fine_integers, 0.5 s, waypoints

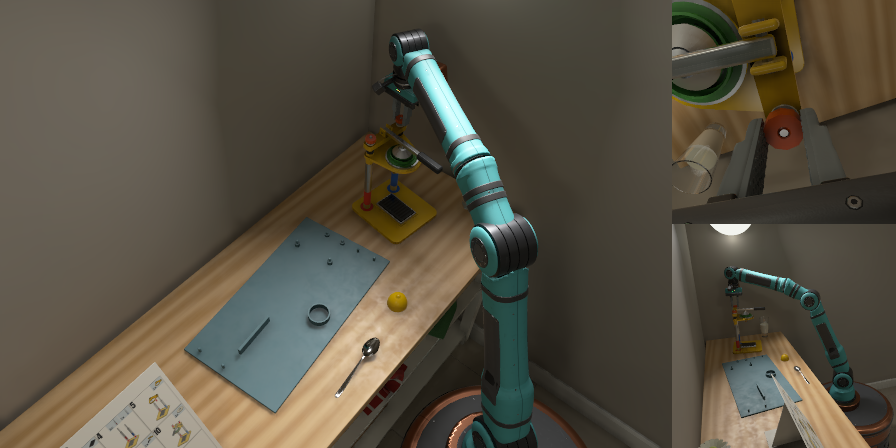R 817 -121 305, 0 0 -100, 97 22 0, 27. Base. Camera -181 640 1347, 56 -31 -77, -49 -87 0
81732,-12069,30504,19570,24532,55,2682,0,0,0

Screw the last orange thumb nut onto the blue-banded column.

81774,-12068,30461,30129,8764,12,1479,-10,-14,1
